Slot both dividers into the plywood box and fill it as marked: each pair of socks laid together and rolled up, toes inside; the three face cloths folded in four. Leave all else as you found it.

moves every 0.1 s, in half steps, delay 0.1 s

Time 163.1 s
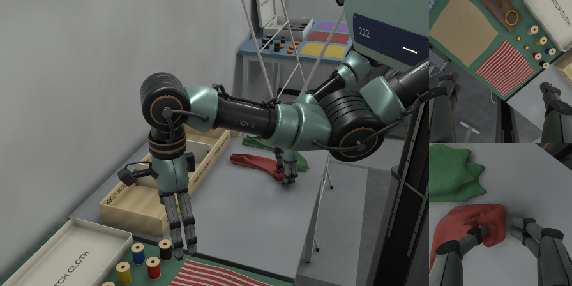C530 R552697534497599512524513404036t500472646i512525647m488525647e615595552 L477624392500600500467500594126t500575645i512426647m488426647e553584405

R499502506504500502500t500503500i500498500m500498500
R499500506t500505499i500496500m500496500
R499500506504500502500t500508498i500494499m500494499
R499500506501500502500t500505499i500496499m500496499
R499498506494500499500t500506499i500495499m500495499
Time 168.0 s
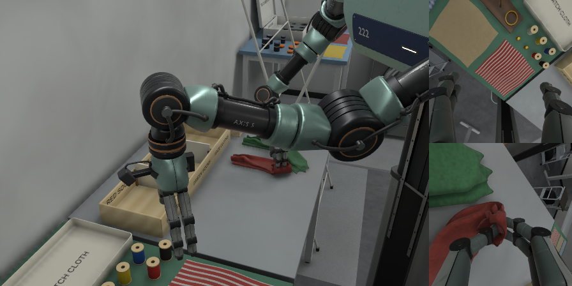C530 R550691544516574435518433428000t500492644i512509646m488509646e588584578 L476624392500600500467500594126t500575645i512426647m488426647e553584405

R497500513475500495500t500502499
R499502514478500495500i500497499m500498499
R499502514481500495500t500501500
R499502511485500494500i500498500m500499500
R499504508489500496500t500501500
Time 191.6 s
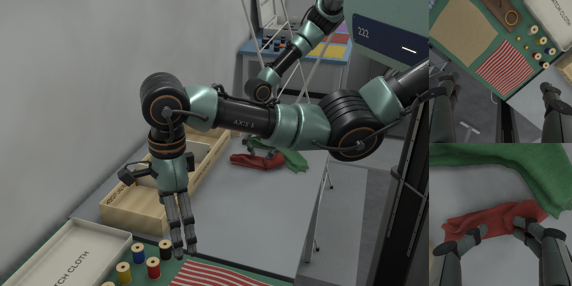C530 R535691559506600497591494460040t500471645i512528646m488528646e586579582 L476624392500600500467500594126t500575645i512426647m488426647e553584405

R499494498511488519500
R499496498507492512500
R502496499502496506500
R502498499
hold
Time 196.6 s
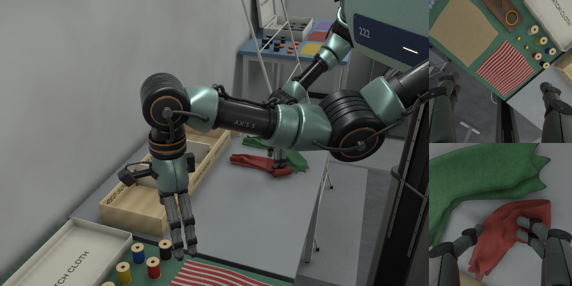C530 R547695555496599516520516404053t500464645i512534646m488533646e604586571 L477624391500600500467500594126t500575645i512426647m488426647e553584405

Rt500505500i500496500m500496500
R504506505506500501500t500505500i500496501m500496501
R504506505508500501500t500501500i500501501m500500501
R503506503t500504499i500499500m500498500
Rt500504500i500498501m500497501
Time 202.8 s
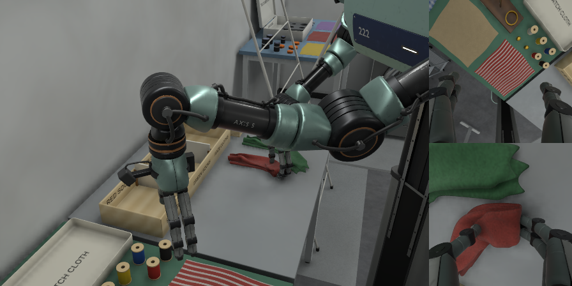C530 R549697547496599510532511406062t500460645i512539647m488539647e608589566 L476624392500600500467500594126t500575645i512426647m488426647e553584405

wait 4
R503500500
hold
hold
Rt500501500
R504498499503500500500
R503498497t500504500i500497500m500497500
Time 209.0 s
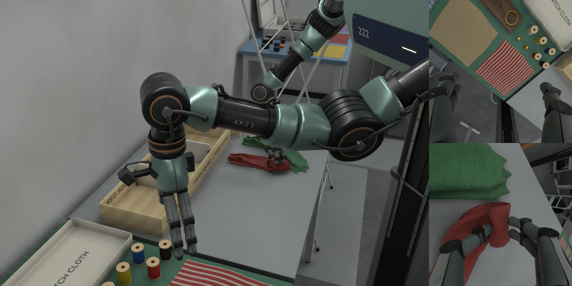C530 R548692550519584449529446421025t500478645i512520646m488520646e587581580 L476624392500600500467500594126t500575645i512426647m488426647e553584405

R498496510507496502500
R499496508507496502500
R499496511507496502500
R499496511507494502500
R499496508507494505500
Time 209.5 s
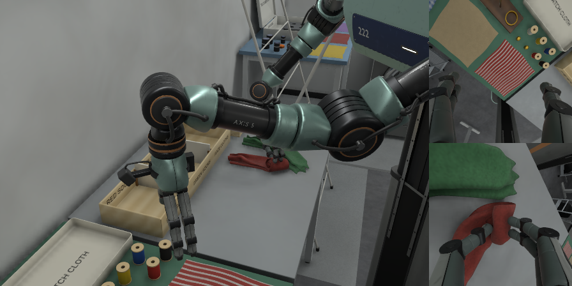C530 R547692554519587455533451419025t500478645i512520646m488520646e586579582 L476624392500600500467500594126t500575645i512426647m488426647e553584405

R498496507507494505500
R498496510508494504500
R498496510508492504500
R498496507507492502500
R498496507505494503500
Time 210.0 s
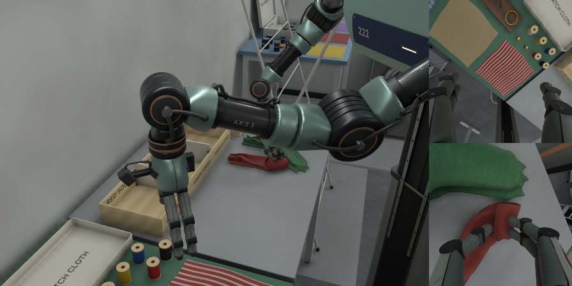C530 R546691556519591462540457419025t500478645i512520646m488520646e586577583 L476624392500600500467500594126t500575645i512426647m488426647e553584405

R498498504505496503500
R500498503
R501498502501498502500
R503498500
hold
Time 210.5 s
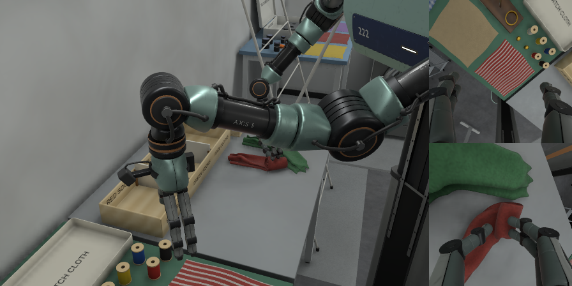C530 R545691557518592465543461419025t500478645i512520646m488520646e585576584 L476624392500600500467500594126t500575645i512426647m488426647e553584405

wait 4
R503496497
hold
hold
hold
R503498500506500501500t500501500
R503496497512500505500t500500501
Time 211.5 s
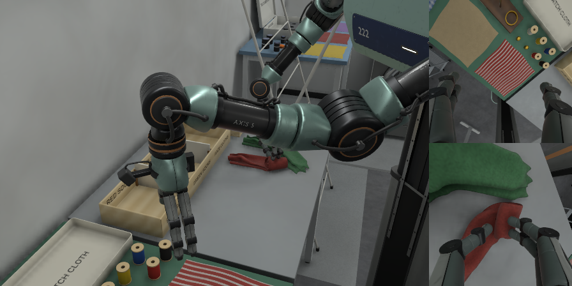C530 R545691557518592465543461419025t500478645i512520646m488520646e585576584 L476624392500600500467500594126t500575645i512426647m488426647e553584405

R505494496519502510500t500503499i500498499m500498499
R506492495526502512500t500503500i500498500m500497500
R506490492530502514500t500503499m500498500
R506490492531502516500t500502501
R506492492530504517500t500502500
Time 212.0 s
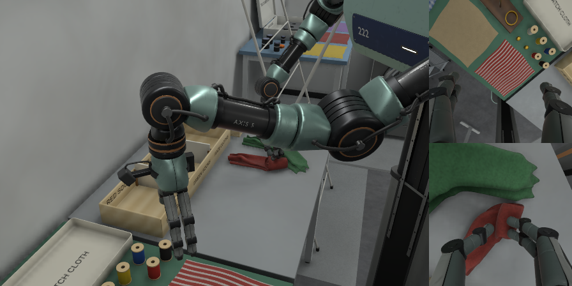C530 R546690557508599486545484412020t500481645i512518646m488518646e590572585 L476624392500600500467500594126t500575645i512426647m488426647e553584405

R505494493528504515500t500505498i500497499m500497499
R503494495523504512500t500501499i500501500m500501500
R503494495515504508500t500503499i500498500m500498500
R505498493505506503500t500500501i500499501m500499501
R508500494497506500500t500502502i500497501m500497501
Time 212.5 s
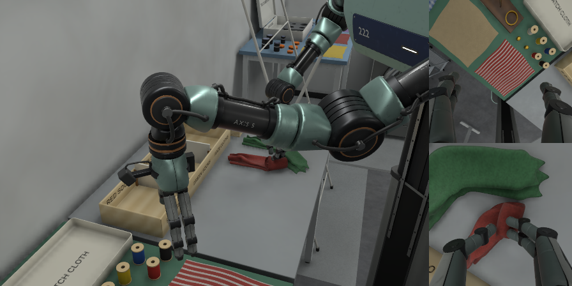C530 R547689555497600506542506409015t500485644i512517646m488517646e598576581 L477624392500600500467500594126t500575645i512426647m488426647e553584405

R506500495492506496500t500502501i500496500m500496500
R506500495489506496500t500504500i500495500m500495500
R502500496488506495500t500503500i500495500m500495500
R503500500484504493500t500503499i500498499m500498499
R501500502480502491500t500501500i500498500m500498500
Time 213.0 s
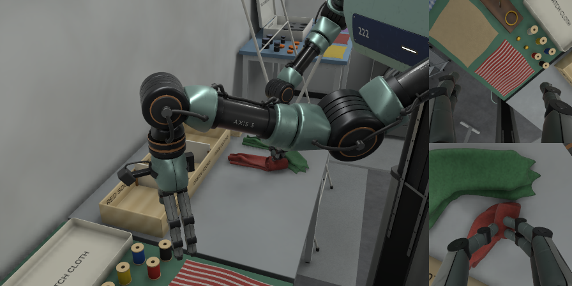C530 R547689554501600499537499407007t500488645i512512647m488512647e596574583 L476624392500600500467500594126t500575645i512426647m488426647e553584405

R503500503475502489500t500503499i500498499m500498499
R500500503473500489500t500505498i500496499m500496499
R500500503471500490500t500507497i500494498m500494498
R501500502471502490500
R503502503471502490500i500498499m500497499
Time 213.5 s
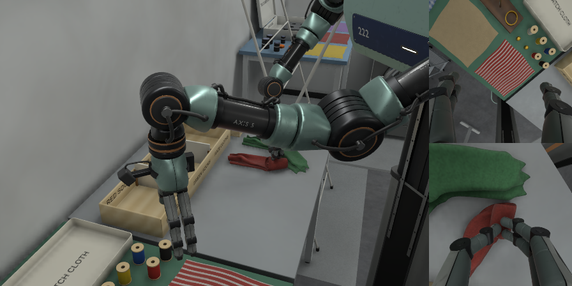C530 R547690555510596476535474410000t500494643i512507645m488508645e589571586 L476624392500600500467500594126t500575645i512426647m488426647e553584405

R501502502471502490500t500499500i500501500m500500501
R501500502473502489500t500496502i500503501m500503501
R501498502477500491500t500494503i500504502m500504502
R502500499479502494500t500492502i500506501m500505501
R503500497482502494500i500504501
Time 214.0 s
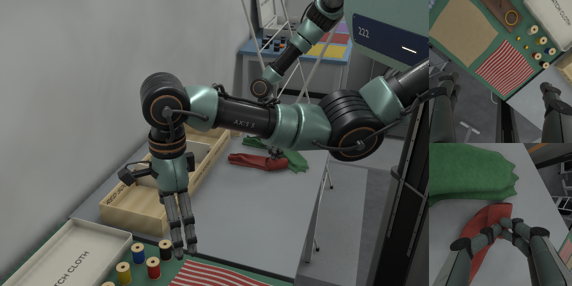C530 R547690555519585450529447420001t500491645i512509646m488509646e585578582 L476624392500600500467500594126t500575645i512426647m488426647e553584405

R504498499483502496500t500495500i500504500m500504500
R503496497486504496500t500496500i500504500m500505500
R503494497489504496500t500496500i500505500m500505500
R505494496490502498500t500496500m500504500
R503496495493502498500i500503500m500503500
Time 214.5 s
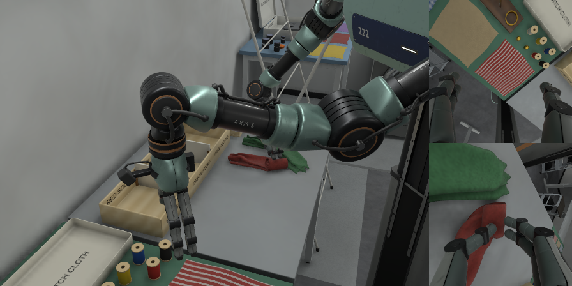C530 R547690554520576439524435428015t500484645i512515646m488515646e584582580 L476624392500600500467500594126t500575645i512426647m488426647e553584405

R503498497
hold
hold
R503498497504500502500t500499500i500501500m500501500
R505498496511500504500t500496500i500504500m500504500
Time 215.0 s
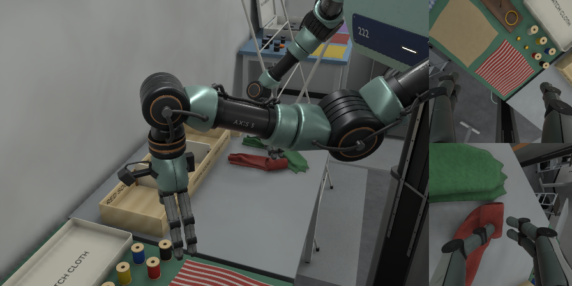C530 R548690554520576438523434428019t500481645i512517646m488518647e584582580 L476624392500600500467500594126t500575645i512426647m488426647e553584405

R505498493521500506500
R505498491526500510500t500496500i500504500m500504500
R507498486529500510500t500496500i500504500m500504500
R507498486532500510500t500495500i500505500m500504500
R507498486535500510500m500504500
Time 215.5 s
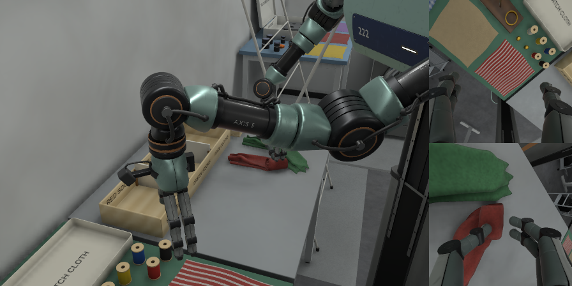C530 R549690552514590458528456415031t500475645i512523646m488524647e588574585 L476624392500600500467500594126t500575645i512426647m488426647e553584405

R507498486535500510500t500496500i500504500m500504500
R505500488533500512500i500503500
R504502489530500511500t500496500i500504500m500504500
R505506491530500511500
R506506492533500512500i500503500m500503500
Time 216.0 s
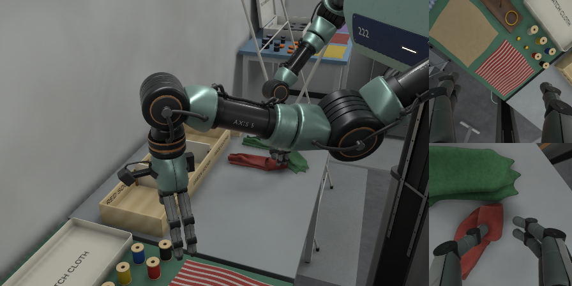C530 R549691549504599486531486406042t500470645i512529646m488529647e596576582 L476624392500600500467500594126t500575645i512426647m488426647e553584405

R504506492533500512500
R502506493532500510500i500501500
R502508496532500510500
R503508497533500512500m500499500
R502508499533500512500i500499500
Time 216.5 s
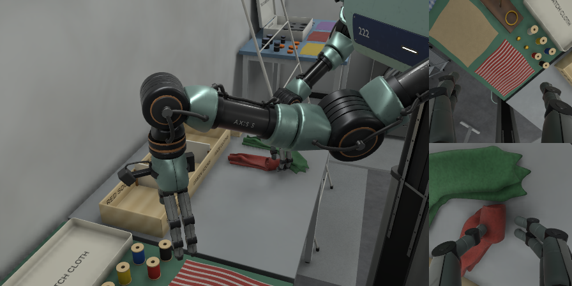C530 R549694549494599516530517406044t500469645i512530646m488530647e609587567 L476624392500600500467500594126t500575645i512426647m488426647e553584405

R502506499535500510500i500499500
R503504497529500510500t500504500i500497500m500497500
R503502497522500508500t500502500m500498500
R501500502517500504500t500502500m500497500
R501500504513500503500t500502500i500497500m500497500
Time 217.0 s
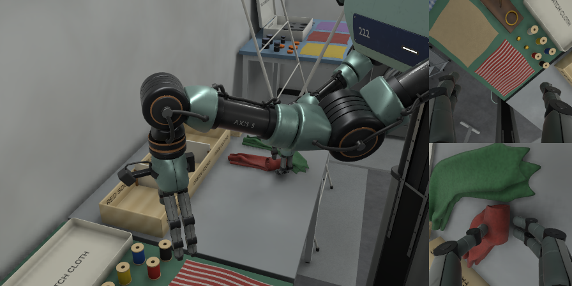C530 R549695549487591539528541413039t500471645i512528646m488528647e617595551 L477624392500600500467500594126t500575645i512426647m488426647e553584405

R501500504510500502500i500498500
R501500504508500504500t500502500i500497500m500498500
R501498504505500503500t500502500m500498500
R501498502t500505499i500496499m500495499
R501498502501500502500t500508498i500494498m500493498
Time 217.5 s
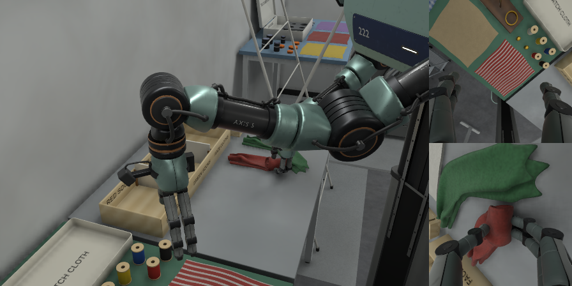C530 R549695550486589544527546416033t500474645i512525646m488524647e617596548 L476624392500600500467500594126t500575645i512426647m488426647e553584405

Rt500508498m500493498
R502500499t500504500i500496500m500496500
Rt500500501i500499501m500499501
R502498499
hold
R503498500499500498500
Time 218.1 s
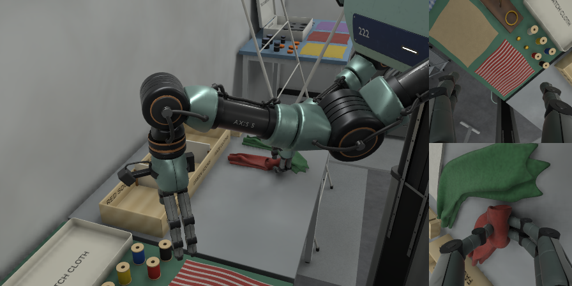C530 R549695551485588544527547416022t500480644i512520646m488518646e617596548 L476624392500600500467500594126t500575645i512426647m488426647e553584405

R501496502496498498500t500499500
R500494503490496498500t500499501
R499494506485496494500t500499501i500500501
R501494507480494491500m500501501
R499492508475492492500
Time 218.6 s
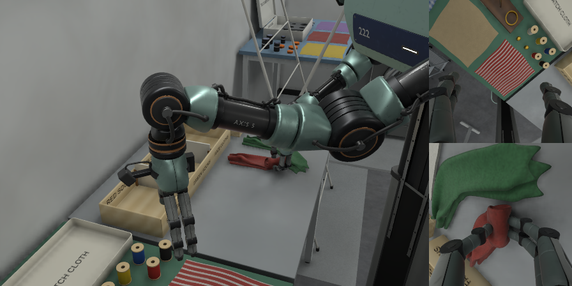C530 R548694551487592536531538413023t500479645i512520646m488518646e616594554 L477624392500600500467500594126t500575645i512426647m488426647e553584405

R498490510472492492500m500499500
R499492508473490489500i500499500
R498494507474490488500
R498494507475490489500
R498494504474490488500
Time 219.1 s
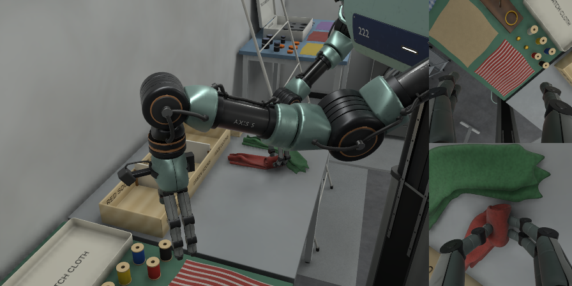C530 R547693553496599509542510410023t500479645i512519647m488518646e603582575 L476624392500600500467500594126t500575645i512426647m488426647e553584405

R499496506473490486500
R498496507473488486500
R496496508473488486500
R496496508474488485500
R498496507476488484500
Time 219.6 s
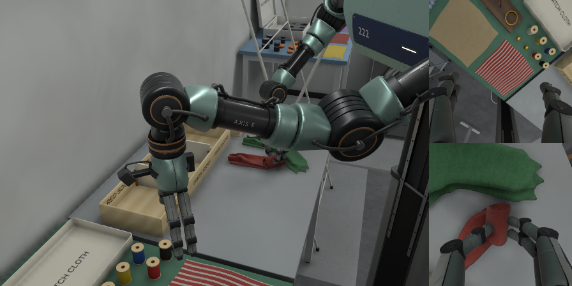C530 R547692555509598485551483416023t500479645i512519647m488518646e591576583 L476624392500600500467500594126t500575645i512426647m488426647e553584405

R497498503477490485500
R497498503477488485500
R497498505479488484500
R495500507479488481500
R495500504478486479500
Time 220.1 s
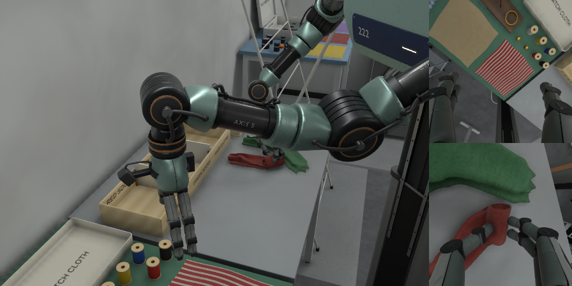C530 R545692556527591468555458428023t500479645i512519647m488518646e584581581 L477624392500600500467500594126t500575645i512426647m488426647e553584405

R497500503476486481500
R497500503479488484500
R497500503482490484500
R498500501484492487500
R500500500491494492500
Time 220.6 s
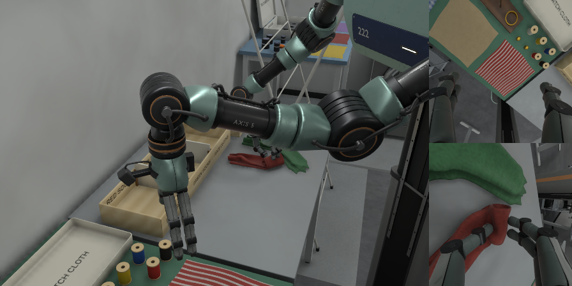C530 R544692557544577454553437444023t500479645i512519647m488518646e575591572 L476624392500600500467500594126t500575645i512426647m488426647e553584405

R503498500495496494500
hold
R503498500
hold
hold
R502498499501498502500
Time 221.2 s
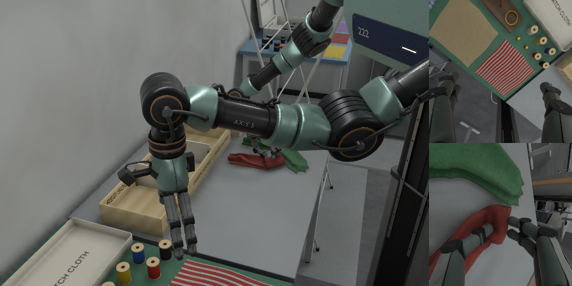C530 R544692557547575453553434447023t500479645i512519647m488518646e573593571 L476624392500600500467500594126t500575645i512426647m488426647e553584405

R504496499503494503500
R507496499505490506500
R507496499506486508500
R506494498506484508500
R506494498508484509500
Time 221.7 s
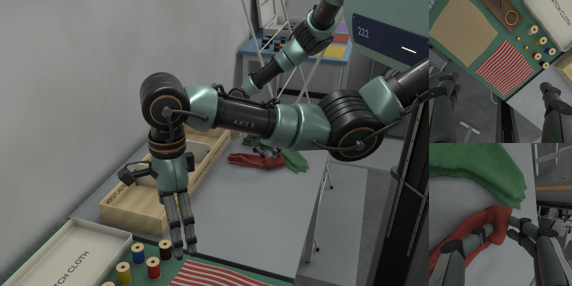C530 R545692557548579462561439450023t500479645i512519647m488518646e576591573 L476624392500600500467500594126t500575645i512426647m488426647e553584405

R507498499510484512500i500501500m500501500
R507500499511482517500t500498500i500502500m500503500
R506500498511482517500t500497500i500503500m500505500
R504500499510484515500i500503500
R501498502506488511500
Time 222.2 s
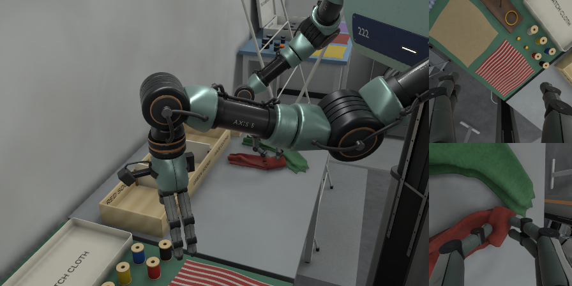C530 R546692557541588477576453456028t500477645i512522647m488522646e581587576 L476624392500600500467500594126t500575645i512426647m488426647e553584405

R498498504502490506500
R495498507501494504500
R495496509501496502500
R495496509501494502500
R494496508503494503500
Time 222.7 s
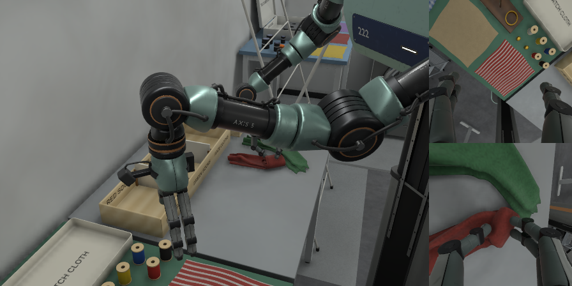C530 R544692560539590482581457460030t500476645i512523647m488523646e581587577 L476624392500600500467500594126t500575645i512426647m488426647e553584405

R494496508502492506500
R492494509502490506500i500499500m500499500
R492494509502490506500
R489496509504490507500
R492496506502492506500
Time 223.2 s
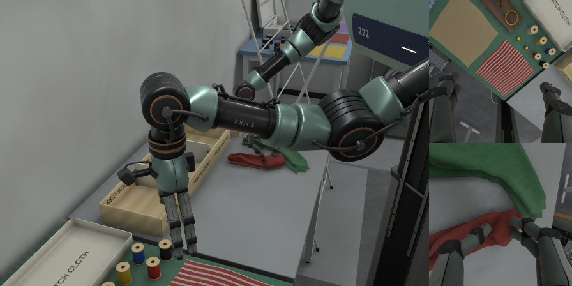C530 R542691562536592486585461466029t500476645i512522647m488522646e580585578 L476624392500600500467500594126t500575645i512426647m488426647e553584405

R495496504501494504500
hold
hold
hold
R504496499504504505500t500502500i500498500m500499500
R506494498506506511500t500506499i500495499m500496499
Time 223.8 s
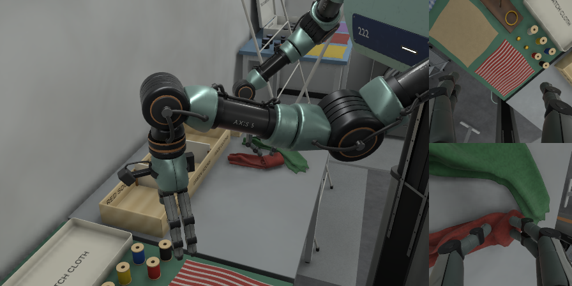C530 R540691563534593488588464468029t500476645i512522647m488522646e581584579 L476624392500600500467500594126t500575645i512426647m488426647e553584405

R510492497510510518500t500501500i500499500m500499500
R512492495512514524500t500504499i500496499m500497499
R515492496512516527500t500499500i500500501m500501500
R515490496510518525500t500503500i500498500m500498500
R513492494508518522500i500498500
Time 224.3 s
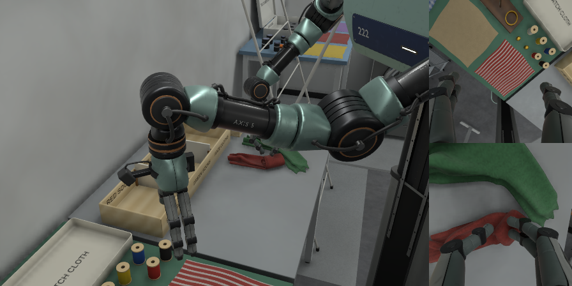C530 R542690563515599495588485455022t500480645i512519647m488520646e587574585 L477624392500600500467500594126t500575645i512426647m488426647e553584405

R511494494506518516500t500504501i500495500m500497501
R512496493505520509500t500504501i500495500m500496501
R512496493504522505500t500504500i500495500m500496500
R512496490501522504500t500505500i500496500m500495500
R512498490500520503500t500504500i500496500m500495500
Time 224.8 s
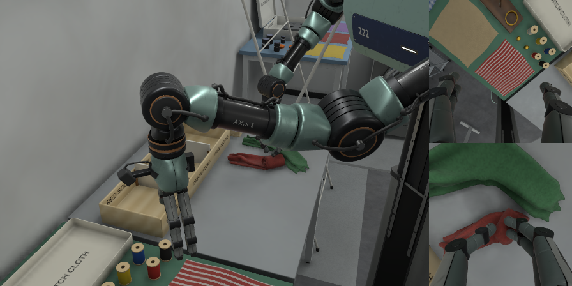C530 R545689561503600499579497439012t500485646i512513647m488515647e590571586 L476624392500600500467500594126t500575645i512426647m488426647e553584405

R511498491501518502500m500495500
R508498494500514500500t500504499i500497499m500497499
R505498496497508497500t500501500i500499500m500498500
R503500500494502492500
R501500502489500486500t500499500i500501500
